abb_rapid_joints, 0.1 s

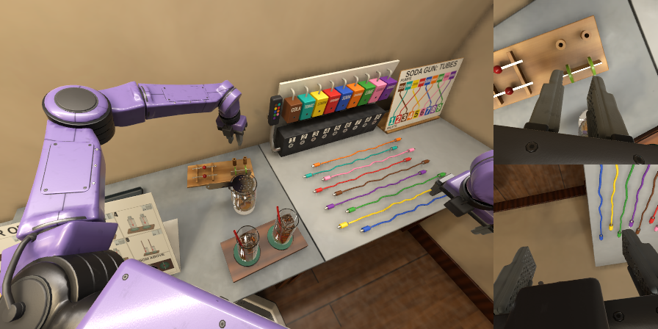R joints 148 67 35 122 -72 -101 -51, 488 -377 1115, 33 -38 -86, 76 65 0, 94. L joints 111 41 56 83 83 75 16, 616 251 1020, 18 -2 -98, 0 -100 2, 27. Torso joints 827. Base. Head 20 51. Camera 122 26 1537, 59 22 -78, 34 -94 0
T_ROB_R: MoveAbsJ [148.0,66.5,35.5,121.8,-71.7,-100.6,-51.3], vmax, fine, tool0;
T_ROB_R: g_MoveTo 94.0;
T_ROB_L: MoveAbsJ [111.5,40.5,55.7,83.0,82.7,75.1,15.8], vmax, fine, tool0;
T_ROB_L: g_MoveTo 27.5;
Set_torso [826.6];
Set_base [0.0,0.0,0.0];
Set_head [19.9,50.9];

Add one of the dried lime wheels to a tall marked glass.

T_ROB_L: MoveAbsJ [104.6,37.0,54.5,79.1,83.6,76.3,34.5], vmax, fine, tool0;
Set_base [0.3,0.0,0.0];
Set_head [19.8,50.9];
